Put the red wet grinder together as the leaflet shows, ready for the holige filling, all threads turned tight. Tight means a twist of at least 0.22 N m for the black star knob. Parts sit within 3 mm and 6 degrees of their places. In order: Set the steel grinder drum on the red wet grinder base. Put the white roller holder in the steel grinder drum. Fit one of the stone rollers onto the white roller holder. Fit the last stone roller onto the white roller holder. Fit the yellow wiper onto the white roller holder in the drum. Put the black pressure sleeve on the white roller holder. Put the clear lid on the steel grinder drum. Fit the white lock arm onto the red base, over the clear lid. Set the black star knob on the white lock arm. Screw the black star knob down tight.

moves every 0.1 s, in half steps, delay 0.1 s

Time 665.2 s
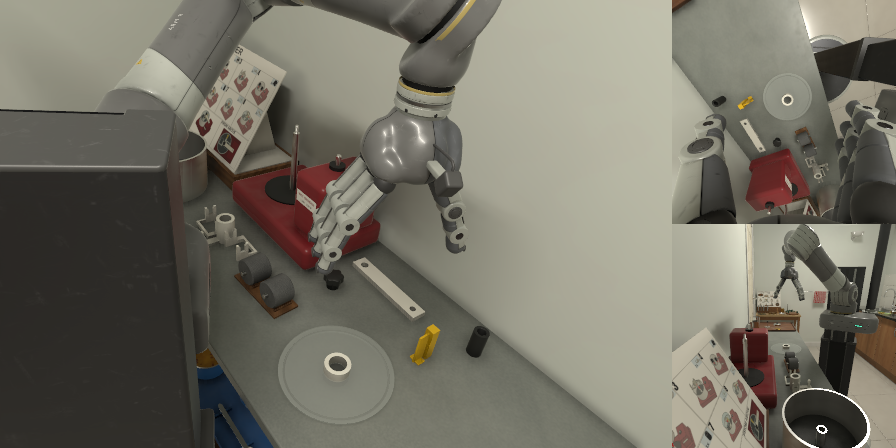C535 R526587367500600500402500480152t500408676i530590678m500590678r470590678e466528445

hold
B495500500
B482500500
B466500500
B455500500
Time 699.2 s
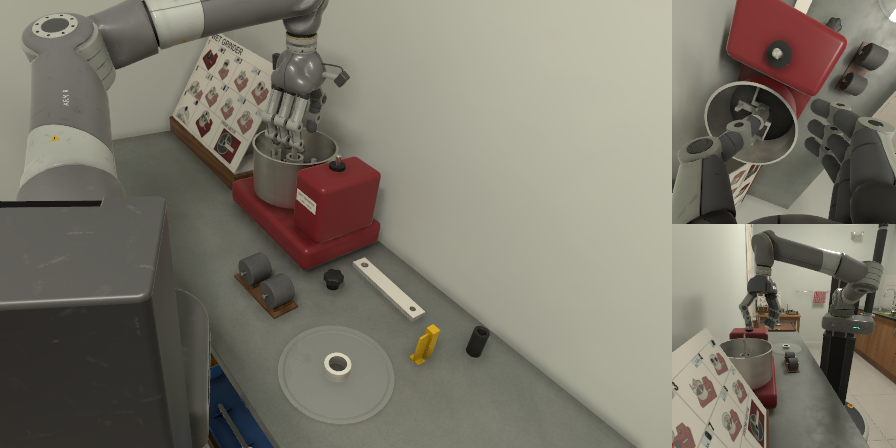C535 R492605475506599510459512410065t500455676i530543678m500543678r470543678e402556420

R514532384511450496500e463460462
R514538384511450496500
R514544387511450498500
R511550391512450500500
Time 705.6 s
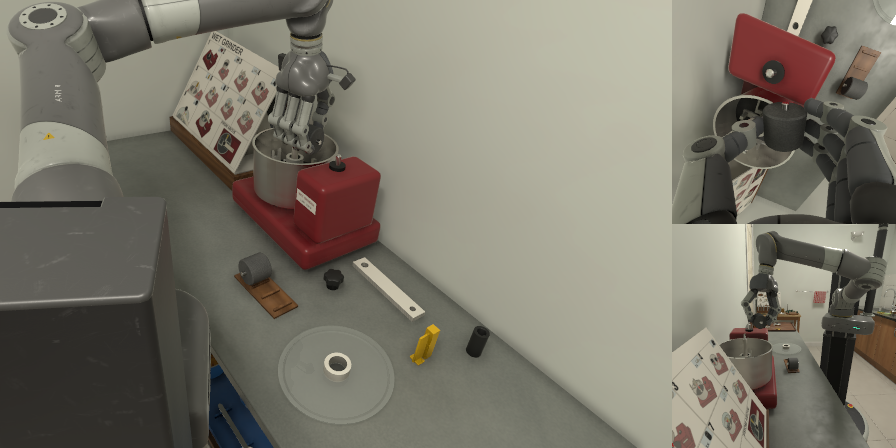C535 R495602479509599511442514420051t500463675i530534678m500537678r470533678e405555421

R511524577496536505500
R510530552500528504500
R506530529502518503500
R501516513503508501500
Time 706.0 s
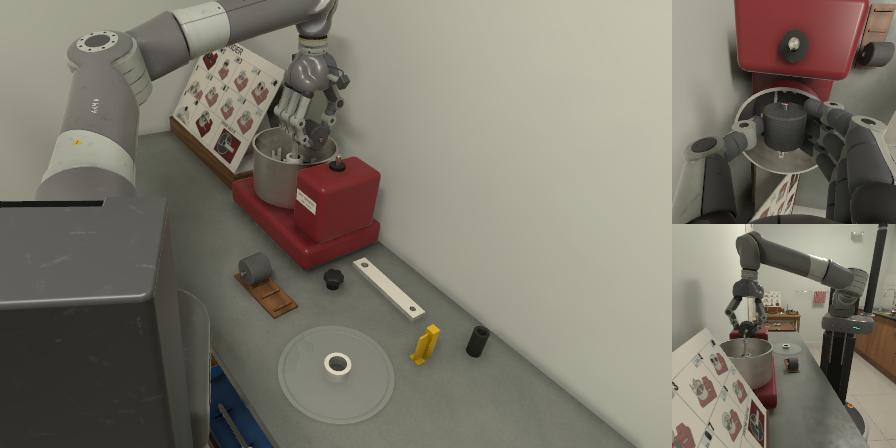C535 R497608494507600505423509437051t500463675i530534678m500537678r470533678e418565429

hold
hold
hold
hold
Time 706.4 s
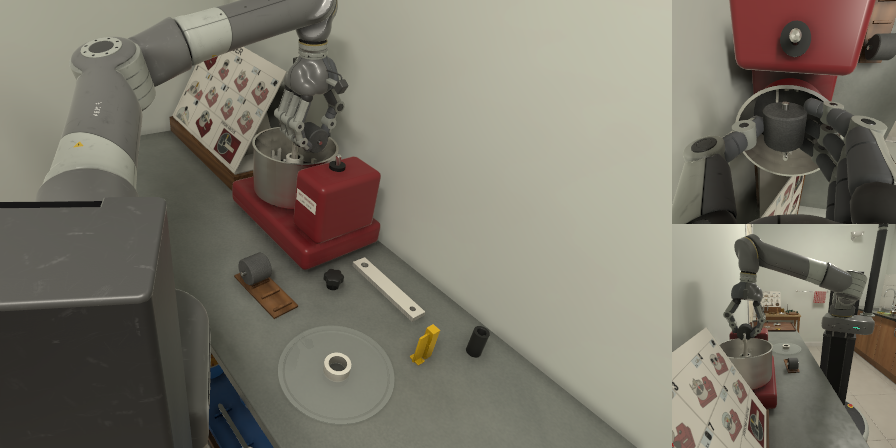C535 R497610495508600506422509438051t500463675i530534678m500537678r470533678e419567430

hold
Rt500530491i500516501r500514501
Ri500518502r500515501
Ri500518501m500479495r500516501
Rt500521492i500518500m500471493r500514499
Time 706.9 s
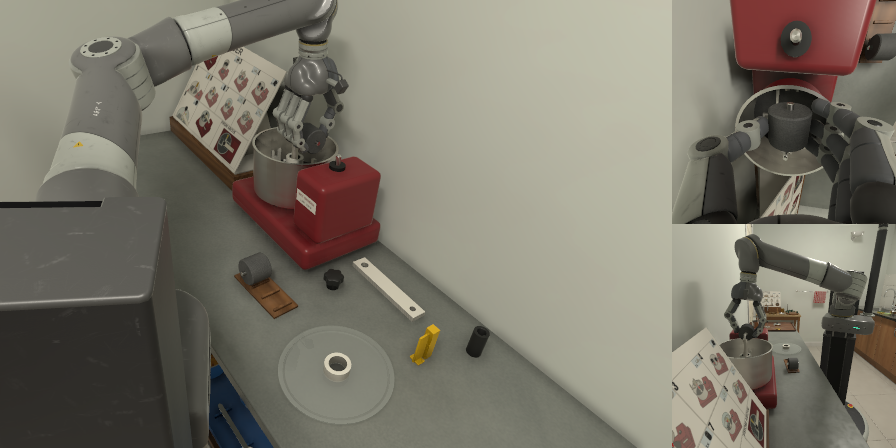C535 R497610495508600506422510438051t500471674i530550680m500546679r470546679e419567430

Rt500518493i500518499m500468492r500508499
Ri500518498r500500499
Ri500518497r500494500
Ri500518496
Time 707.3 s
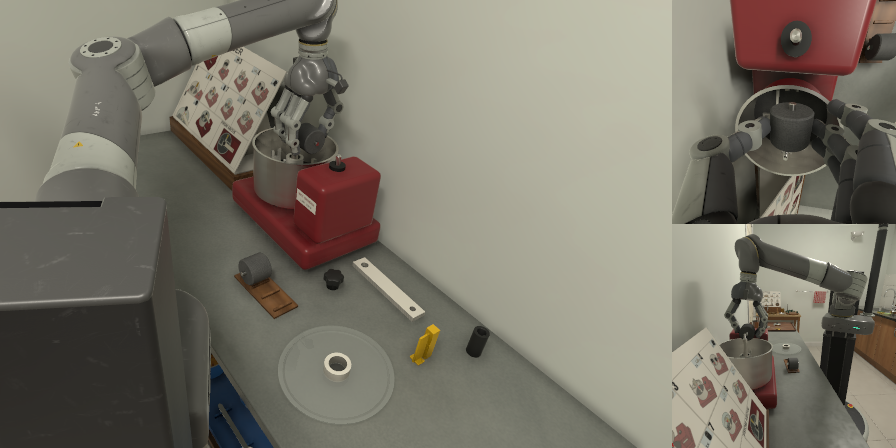C535 R497610495508600506422510438051t500471674i530571678m500546679r470551678e419567430

Ri500518495r500496500
Ri500518494
Ri500516494
hold
